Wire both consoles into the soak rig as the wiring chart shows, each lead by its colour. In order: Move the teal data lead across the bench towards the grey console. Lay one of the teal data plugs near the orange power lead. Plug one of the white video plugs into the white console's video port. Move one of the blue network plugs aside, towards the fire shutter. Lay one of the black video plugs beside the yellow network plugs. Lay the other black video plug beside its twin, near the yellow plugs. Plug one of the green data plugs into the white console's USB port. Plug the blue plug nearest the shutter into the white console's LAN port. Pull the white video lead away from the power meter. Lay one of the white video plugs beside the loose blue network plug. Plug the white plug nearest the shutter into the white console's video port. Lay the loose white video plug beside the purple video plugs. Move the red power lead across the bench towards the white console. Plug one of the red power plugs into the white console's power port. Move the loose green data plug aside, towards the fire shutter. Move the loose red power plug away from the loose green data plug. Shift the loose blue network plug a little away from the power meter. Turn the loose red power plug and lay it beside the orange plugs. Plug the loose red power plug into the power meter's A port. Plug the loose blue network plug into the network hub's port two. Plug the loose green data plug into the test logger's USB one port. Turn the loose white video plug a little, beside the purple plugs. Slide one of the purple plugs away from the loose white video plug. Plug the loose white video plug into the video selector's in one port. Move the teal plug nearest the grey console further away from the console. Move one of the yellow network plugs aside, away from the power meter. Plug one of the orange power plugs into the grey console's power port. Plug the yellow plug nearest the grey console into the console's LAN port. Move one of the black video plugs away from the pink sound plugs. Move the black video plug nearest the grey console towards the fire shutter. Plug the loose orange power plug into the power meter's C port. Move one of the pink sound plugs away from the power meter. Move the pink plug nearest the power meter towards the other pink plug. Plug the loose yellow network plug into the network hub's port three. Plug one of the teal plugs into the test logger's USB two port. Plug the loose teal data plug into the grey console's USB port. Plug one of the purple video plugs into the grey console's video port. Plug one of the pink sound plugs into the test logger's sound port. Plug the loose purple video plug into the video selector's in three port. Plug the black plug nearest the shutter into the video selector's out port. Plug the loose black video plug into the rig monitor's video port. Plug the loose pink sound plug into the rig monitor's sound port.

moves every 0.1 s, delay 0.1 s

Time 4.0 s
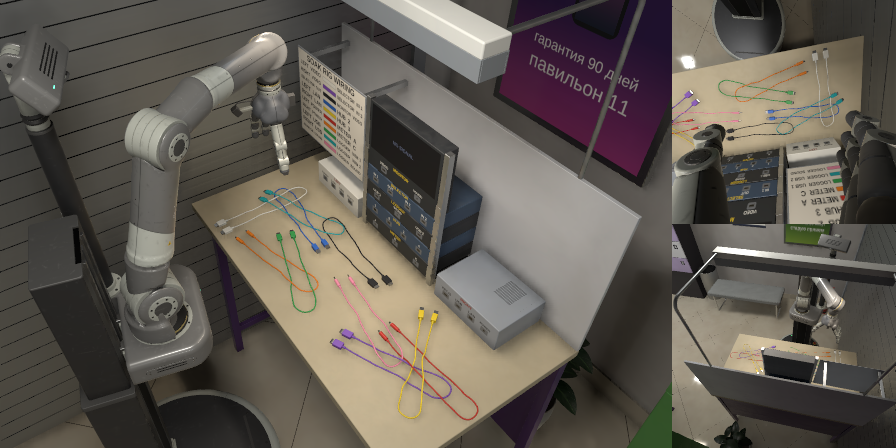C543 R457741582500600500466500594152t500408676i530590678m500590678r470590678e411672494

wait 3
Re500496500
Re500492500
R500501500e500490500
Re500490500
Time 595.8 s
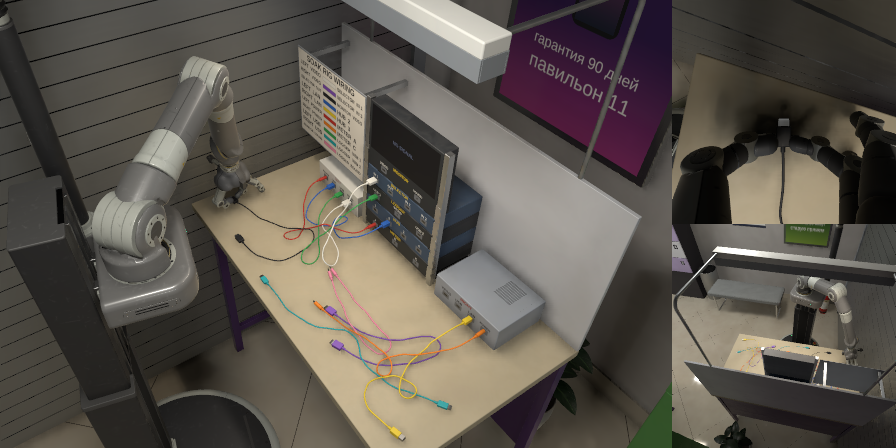C543 R413831632494597522568488572012t500481658i530595676m500516661r470596676e421681563

Rt500503498m500494497
Rt500499500m500500501r500501500
Rt500498500m500502500r500500501
Rt500497500m500503500
Rt500495500m500505500r500499500
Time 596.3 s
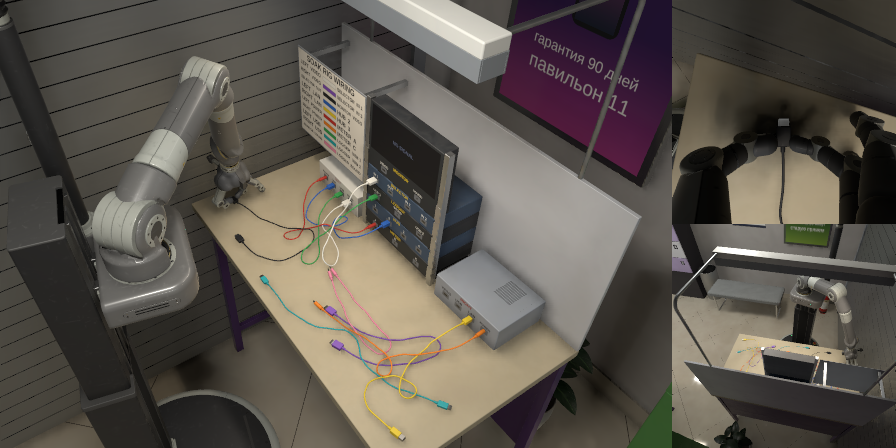C543 R413831632494597522568488572014t500480658i530595676m500517661r470598676e421681563

Rt500495500i500510495m500506499r500503498
Rt500497500i500517491r500516490
Ri500517490m500502499r500517490
Ri500516489r500521486
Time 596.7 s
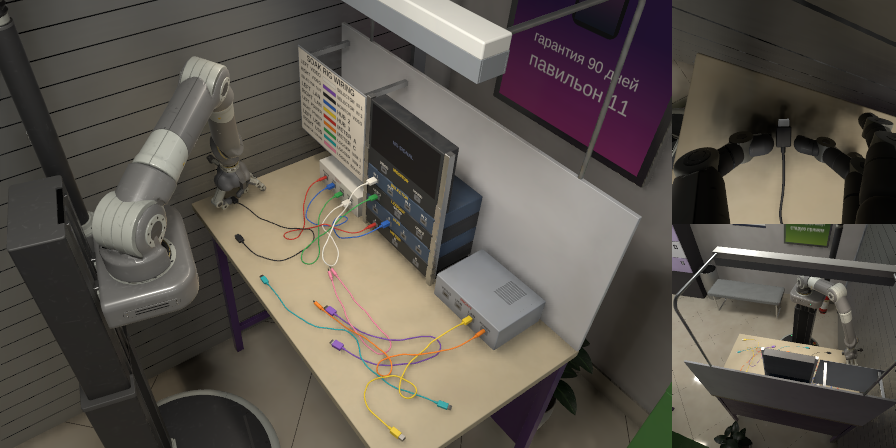C543 R413831632494597522568488572024t500475658i530607670m500523661r470606671e421681563

Ri500513490r500514489
Ri500510493
R500501499499499501500i500506495
R500499499499499502500i500503498r500502498
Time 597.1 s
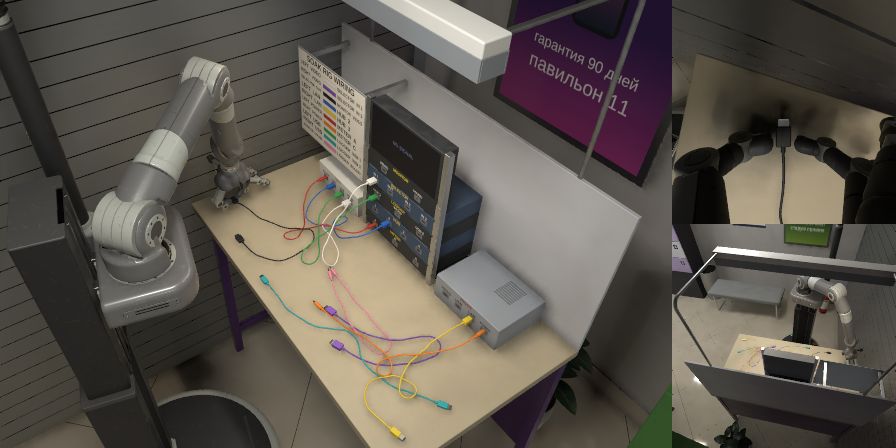C543 R413831632493597522568488572024t500475658i530623658m500523660r470623658e422681563

R501495500
R501489500i500504496
R499483500i500503497
R500485500
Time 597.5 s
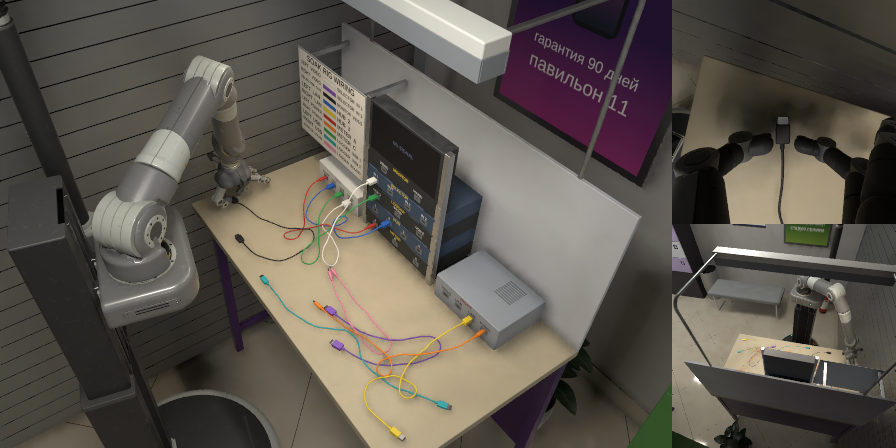C543 R413828632492597521568490573024t500475658i530623659m500523660r470624657e424680562

Ri500504497
R500500499
Ri500502498
Rt500501500m500499500
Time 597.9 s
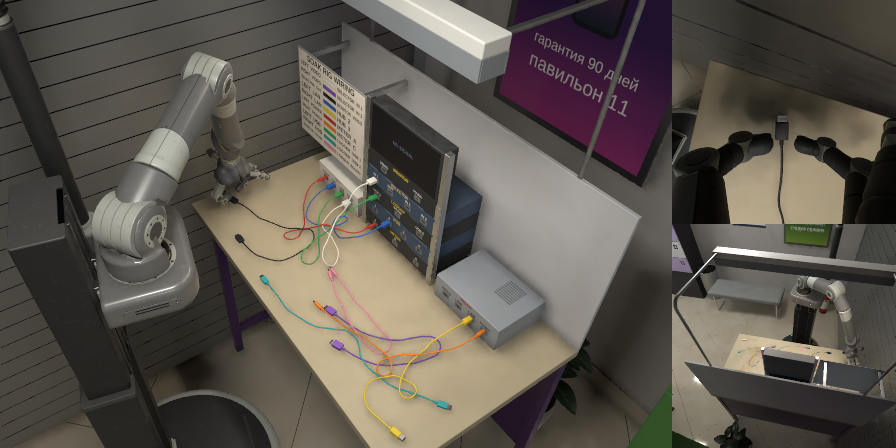C543 R413825632492597521568490573024t500475658i530625657m500523660r470625657e424677561

R501492496501501501500
R501481490502501502500t500503499i500497503m500495498r500497502
R503477479505502504500t500504500i500499500m500496500r500501500
R503480466508503507500t500502499i500499501m500497499r500500501
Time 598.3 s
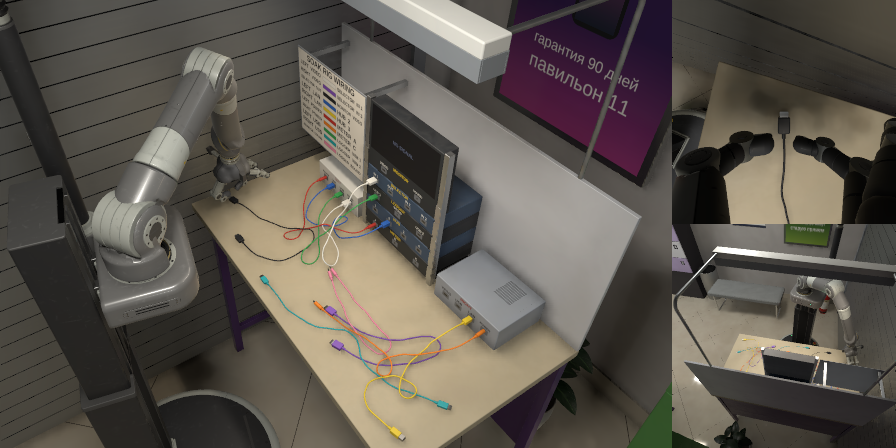C543 R413820629490597524569489572020t500477658i530624657m500520659r470623658e425673558

R505486456510504508500t500504498i500497503m500494497r500496503
R506491451509503508500t500499500i500503497m500499500r500499500
R504496448508503508500t500502500i500501499m500496499r500499501
R505499447508503508500t500498501i500503497m500502502r500506495
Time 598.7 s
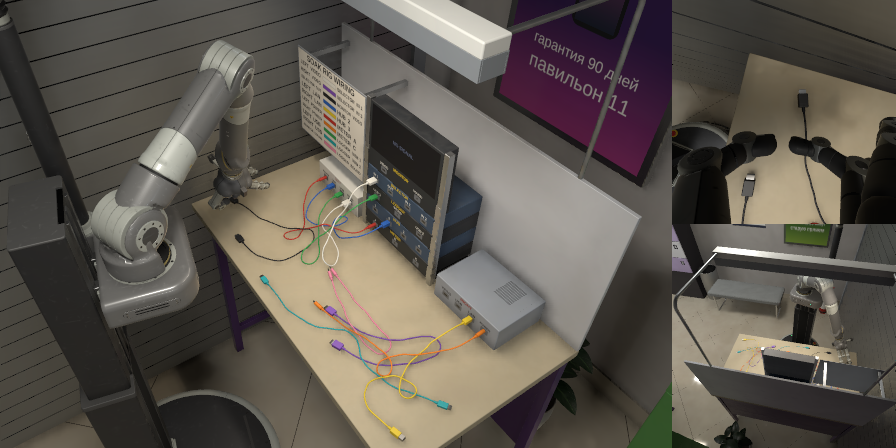C543 R415814610482591538574487566014t500479657i530622659m500516658r470619662e439663545

R506500446508503507500t500502500i500499500m500497500r500505496
R507500446508503507500t500501501i500502498m500503502r500504496e545509459
R508501448508503507500e547515453
R510502449508503507500m500503501e550521444
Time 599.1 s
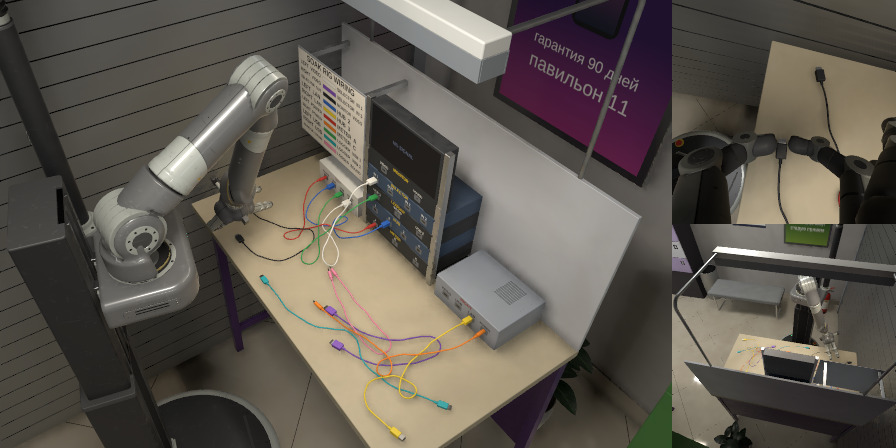C543 R418814587476583549578486561013t500480658i530624658m500516660r470624658e458663529

R514501450509503507500e544522441
R516501452510503507500e535520445
R519501453509503507500e527516445
R524501454506502505500e521511440
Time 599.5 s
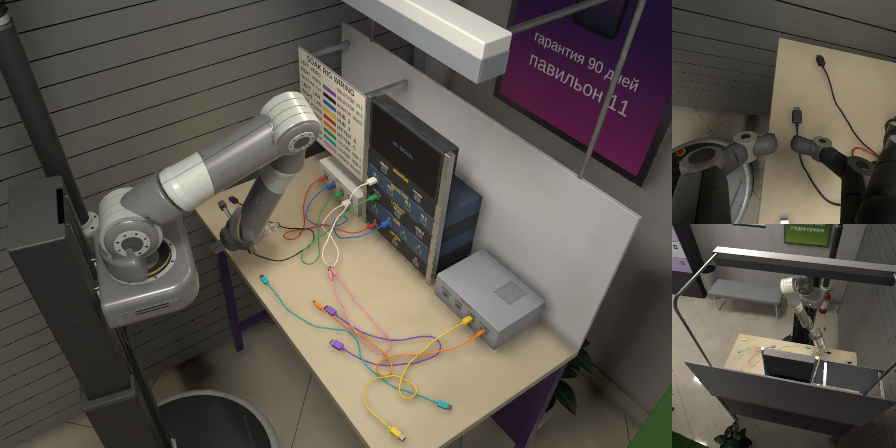C543 R424813565471573562582486555015t500480658i530625656m500518660r470625657e475671506

R530501456503501503500e513503441
R536501459e504496451
R539501463e498491464
R541501467e496490477
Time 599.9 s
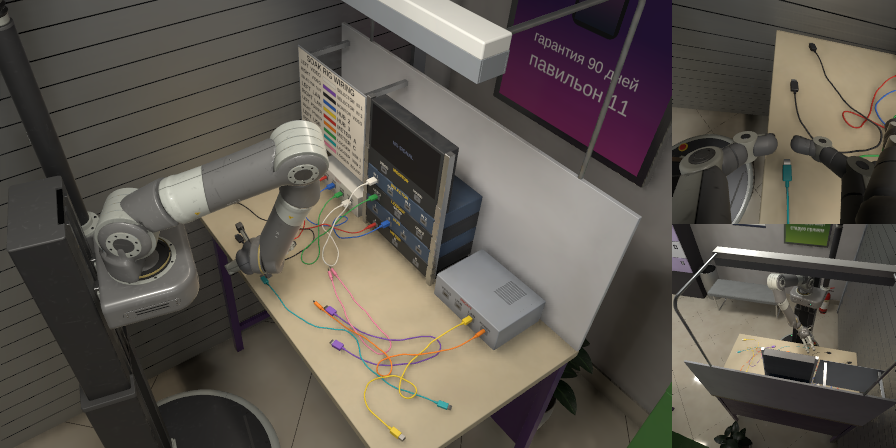C543 R438813547470569566584486553015t500480658i530625656m500518660r470625657e480672482

R544501469e495490488
R545500471
R545500473
R546501474
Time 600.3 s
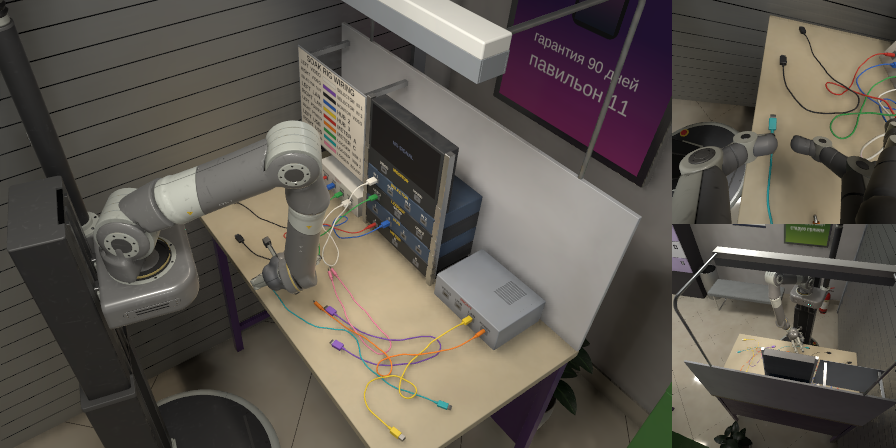C543 R457813533470570565584486553015t500480658i530625656m500518660r470625657e478667475

R546503475
R546506476
R543511478
R539518480
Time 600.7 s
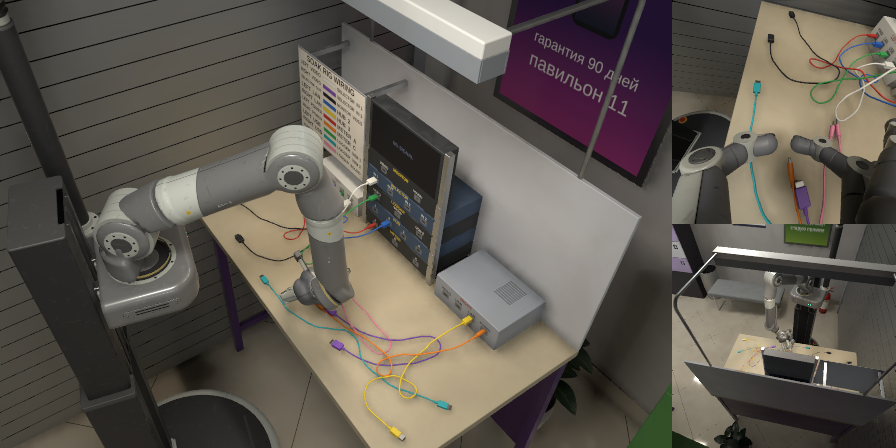C543 R477815522470570565583487553015t500480658i530625656m500518660r470625657e479669473

R528523485
R516524491
R507517497
R501507500
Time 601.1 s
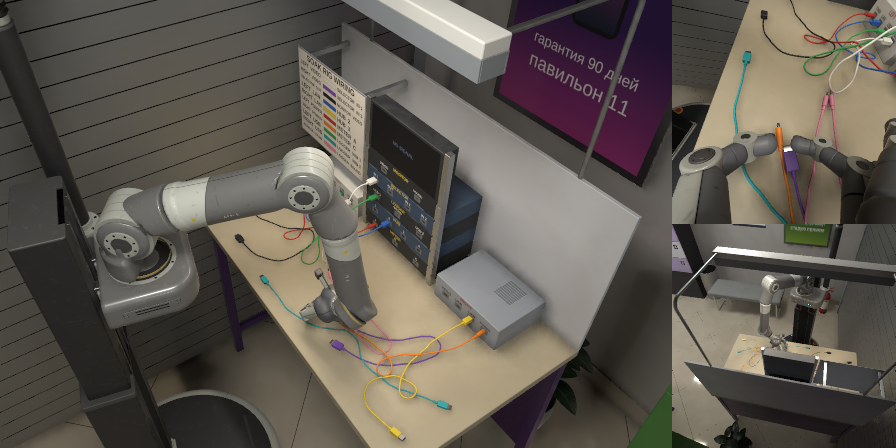C543 R488825516469569565583487554015t500480658i530625656m500518660r470625657e484680471

R500501500
hold
hold
R497500504
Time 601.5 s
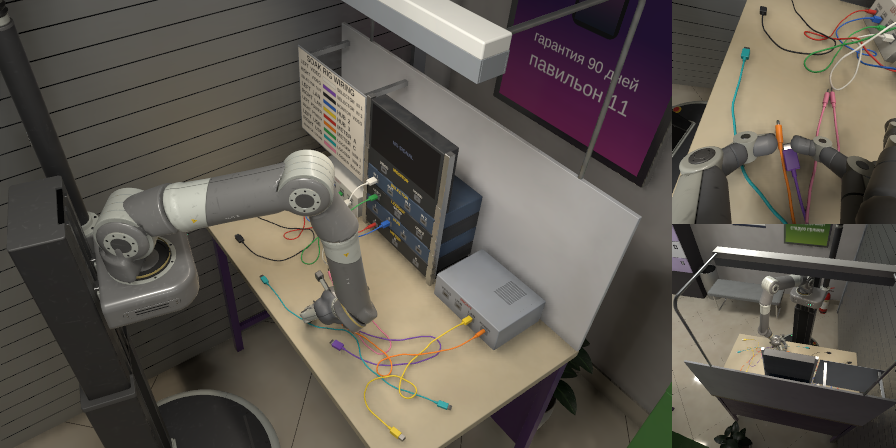C543 R488825516470570565584487553015t500480658i530625656m500518660r470625657e484682471

R493501509501500499500
R493504508
R497507503e502506495
R500510501e503509495
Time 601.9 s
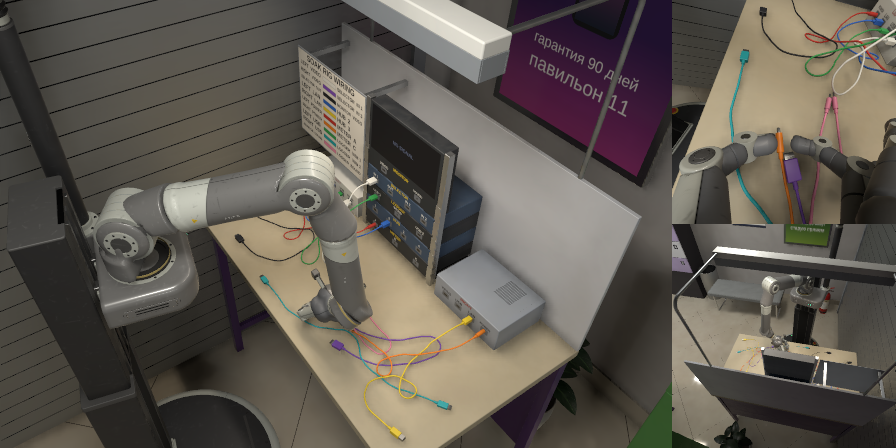C543 R486827519470569566583485553015t500480658i530625656m500518660r470625657e484682472

R500512500e503511498
R500510499e503511500
R503505497
R504502495
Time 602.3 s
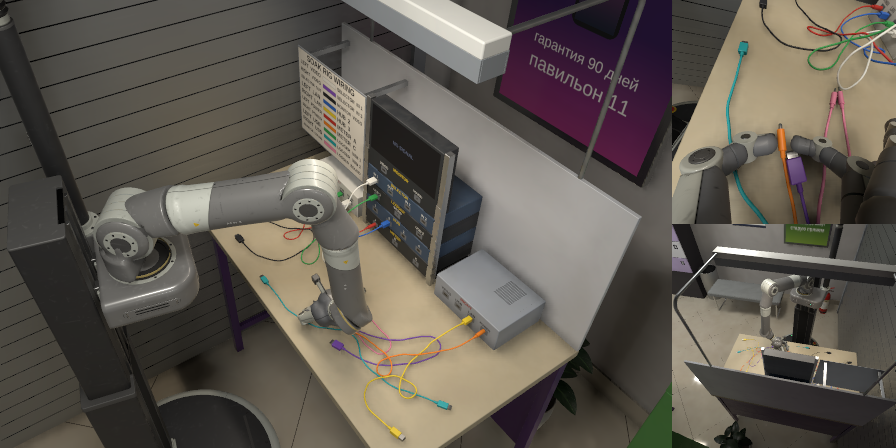C543 R486831519470569566583485553015t500480658i530625656m500518660r470625657e486686470

R504501495500501500500
R504500495
R504500495
R502501497
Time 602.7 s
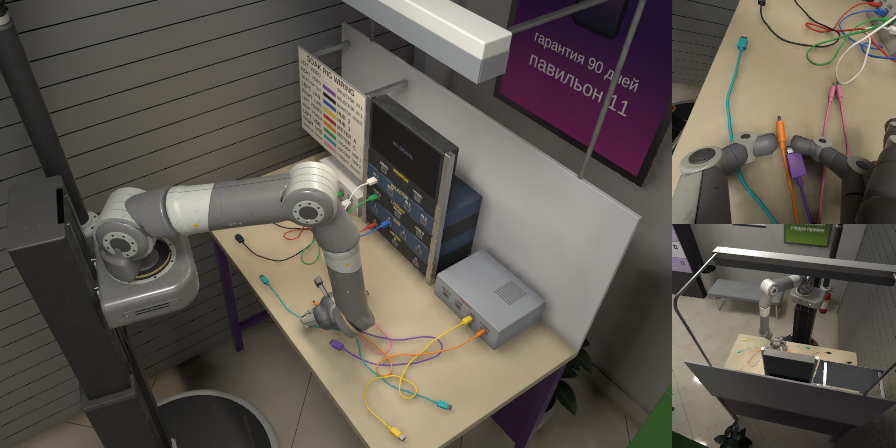C543 R488831517471569566584485553015t500480658i530625656m500518660r470625657e486687469

R498502502
R497503503
hold
hold
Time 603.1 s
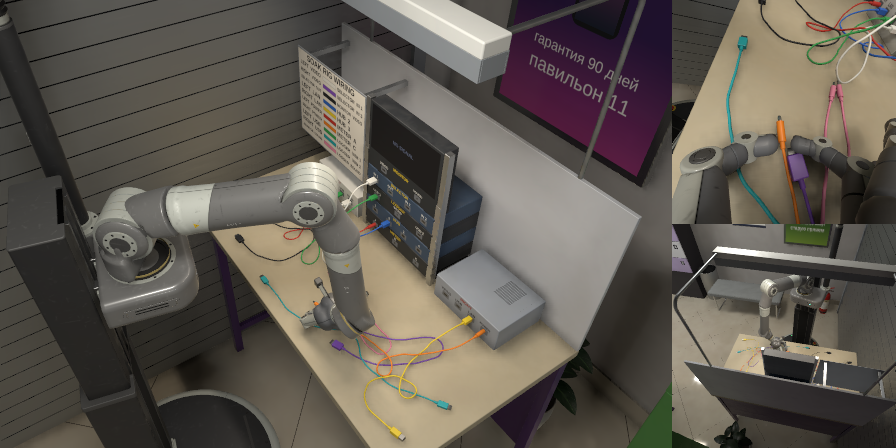C543 R488832517471569566584485553014t500481657i530625656m500518660r470625657e486688469

Rt500498501
hold
hold
Rt500497502
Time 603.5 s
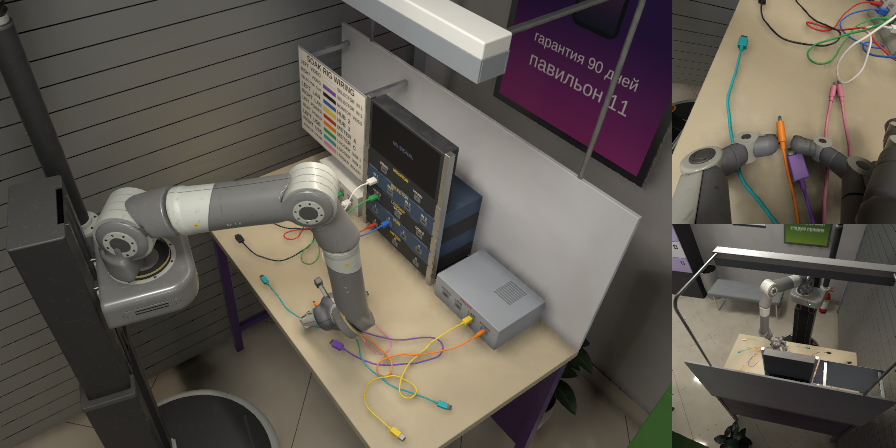C543 R488832517471569566584485553014t500481657i530625656m500518660r470625657e486688470

hold
hold
hold
Rt500497503
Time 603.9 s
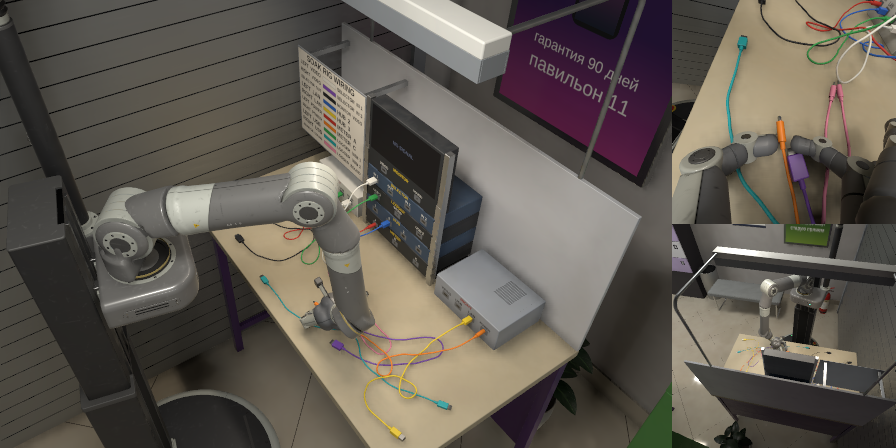C543 R488832517471569566584486553014t500481657i530625656m500518660r470625657e486688470

hold
Rt500496503
Rt500503502m500495500
R499501501t500504501
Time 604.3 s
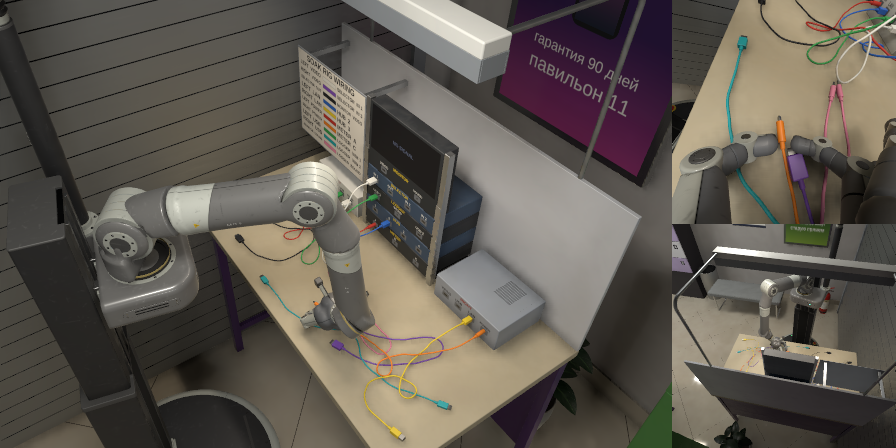C543 R488832517471569566584486553014t500480657i530625656m500518660r470625657e486688470

Rm500495500
Rt500504500m500495500
Rt500503500m500495500
Rt500503500m500495500
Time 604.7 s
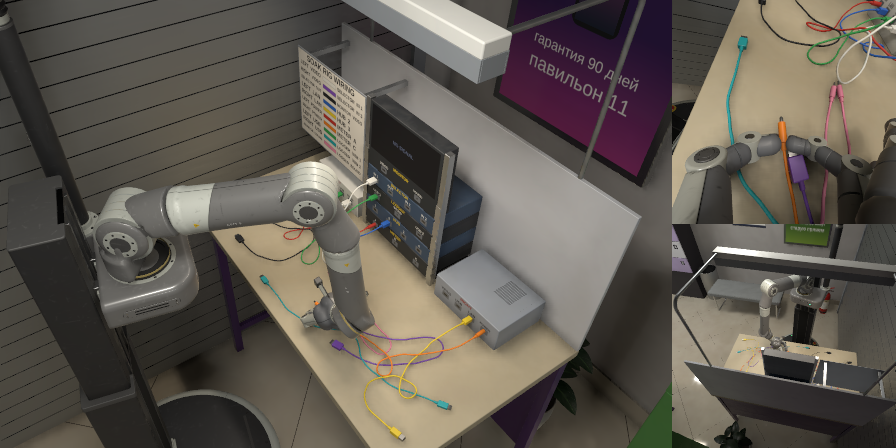C543 R488832517471569566584486553004t500485658i530625656m500512660r470625657e486688470

Rt500500499i500499501m500498498r500499501
Rt500502498i500494505m500495496r500494505
Ri500493506r500493506
Ri500492506m500494497r500492506
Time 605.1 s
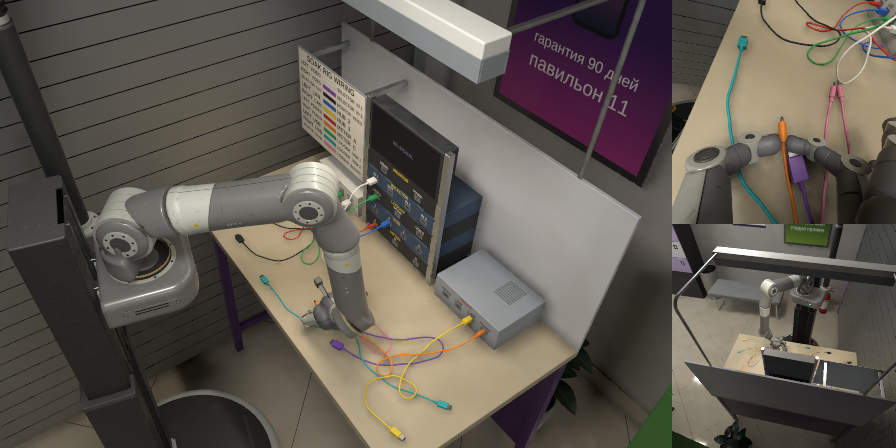C543 R488832517471569566584485553004t500485658i530622659m500512660r470622659e486688470

Rt500503499i500492506r500492506
Ri500492506r500492506
Ri500492505r500492506
Rt500505498i500492505m500493497r500492505
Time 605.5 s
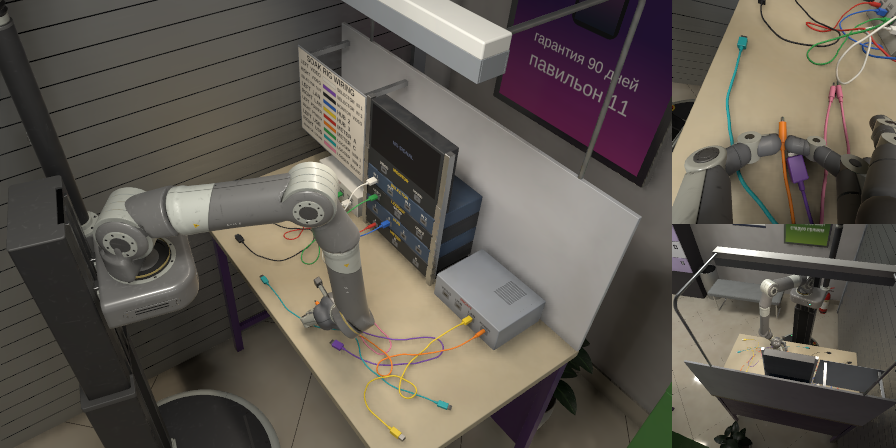C543 R488832517471569566584485553003t500484658i530612666m500511660r470617663e486687469

R500500500t500508496i500492505m500489494r500492505
R500498500t500509495i500493504m500487493r500492505
R499496500i500492504m500486492r500492505
R500492500501500501500i500492504r500492505
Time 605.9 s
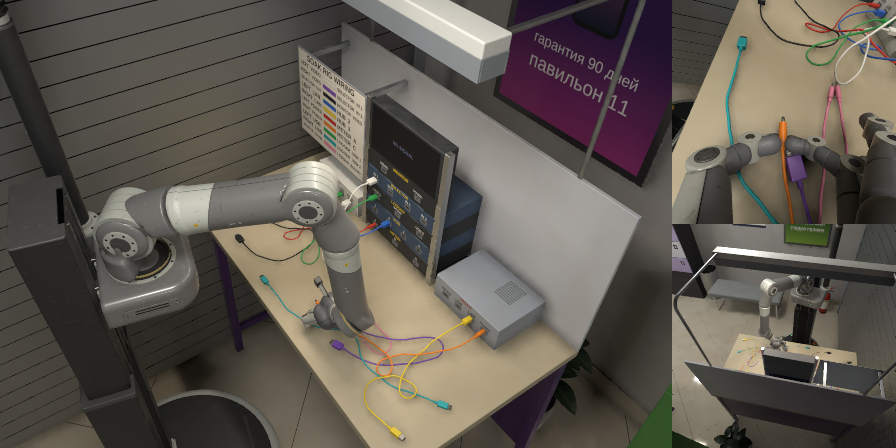C543 R488831517471569566584484552003t500485658i530603672m500511660r470612666e486687469

R502484501503500503500i500494503r500492505
R505478502506500505500t500508495i500496502m500489494r500492504
R508477504511502506500t500506496i500497502m500492496r500492504
R511478505514505507500t500507496i500498501m500490495r500493504
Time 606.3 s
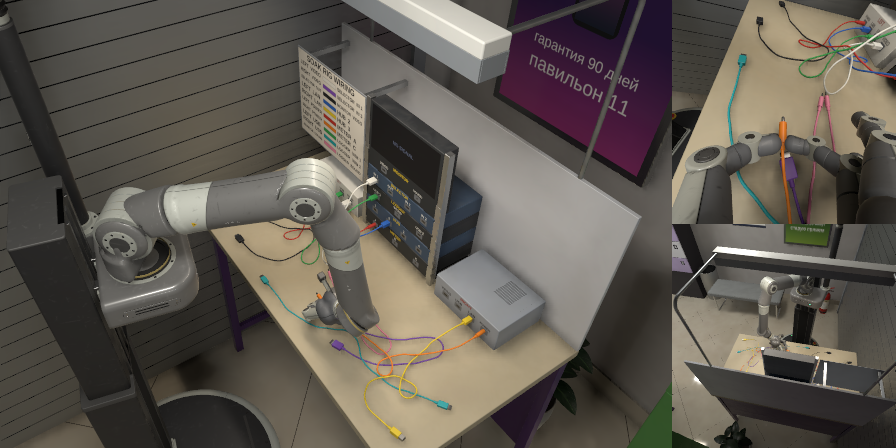C543 R489823518469563571585485551003t500485659i530596676m500511660r470601672e485684468

R514478506514509506500t500507495m500489494
R518476509513512503500t500508495m500488493r500496502
R522475512509515500500t500509494m500487492
R527473515506517498500m500486492
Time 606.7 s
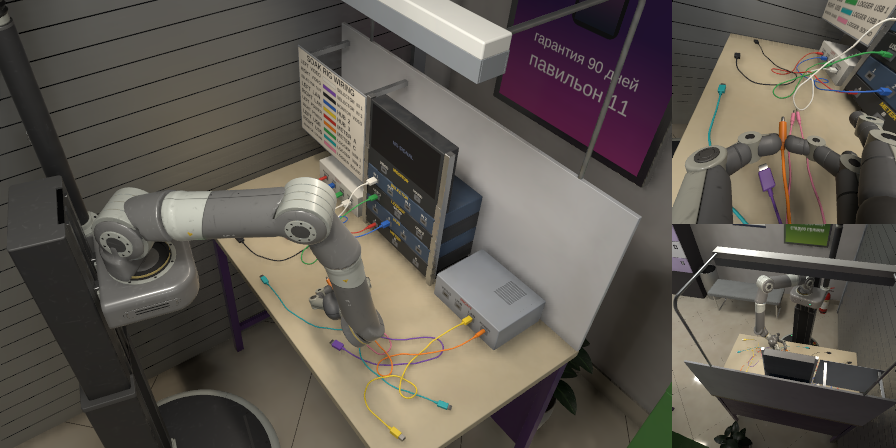C543 R497813521477547585592482535003t500485659i530594676m500511660r470595676e484687457

R531472518503518497500e490481485
R533473519502519497500e490480489
R532476518501519496500e491482493
R530480517501518495500
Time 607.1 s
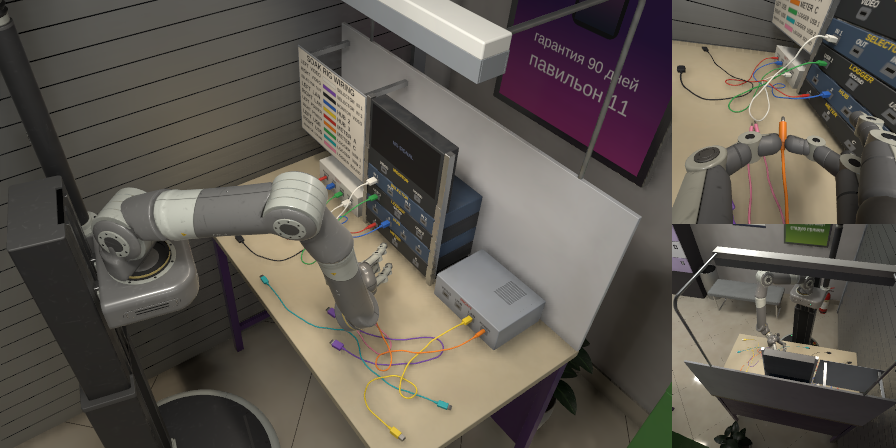C543 R511800529503544590597477508003t500485659i530594676m500511660r470594676e480679451

R527483515501518496500
R524486513500518496500
R520491512500519496500
R517495511500519496500
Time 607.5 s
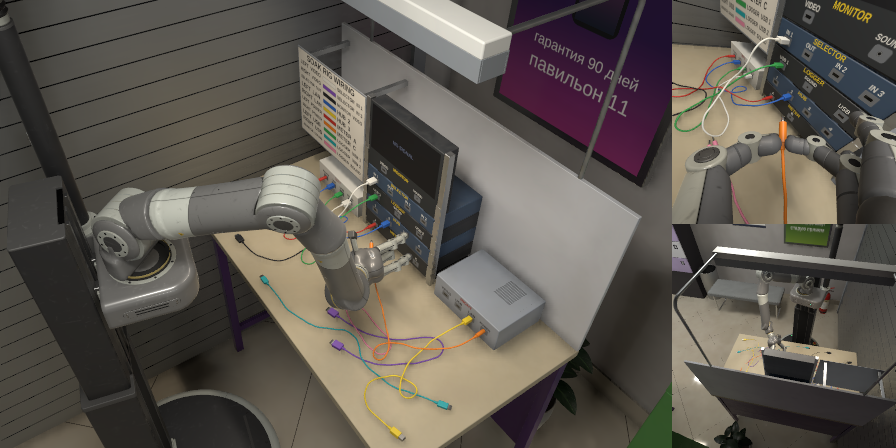C543 R523793536529542586594471482003t500485659i530594676m500511660r470594676e477673449

R514498509499518496500
R512502507497518496500e504501513
R510506506496518497500e507502521
R509509506495518498500
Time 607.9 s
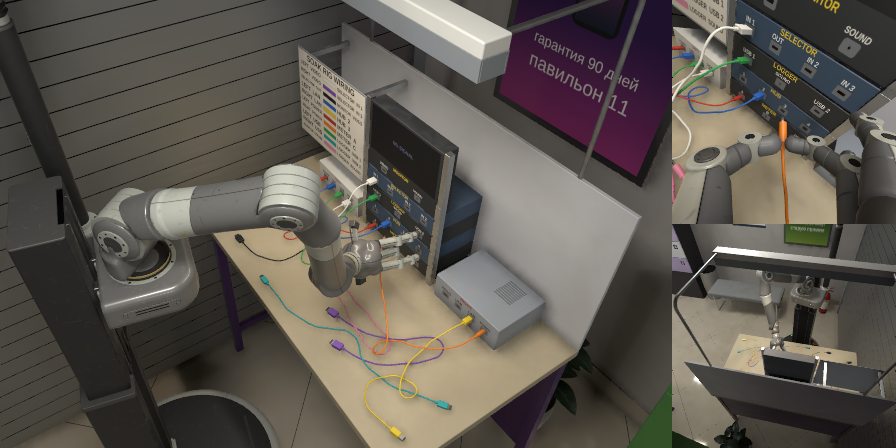C543 R530793539553542574584466458003t500485659i530594676m500511660r470594676e478673451

R508513505494518498500
R506517504493518499500
R505520503492518499500
R504523502492518500500
